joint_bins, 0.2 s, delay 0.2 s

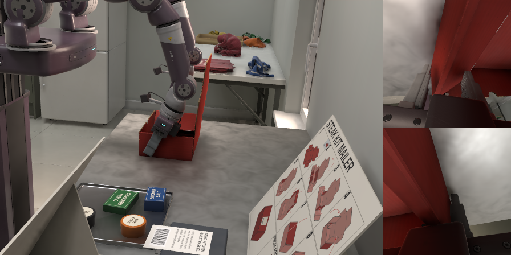R joints -9 64 21 76 5 43 6, 385 -123 23, -42 0 -91, -3 -100 2, 14. L joints -5 45 44 69 23 42 -13, 396 103 63, -31 -24 -92, 7 -97 23, 50. Torso joints 801. Base. Camera 611 -1359 526, -8 94 -32, 99 11 6

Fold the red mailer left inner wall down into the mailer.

128 128 128 128 128 128 128 34 119 146 118 115 103 143 156 113 128 128 128 128
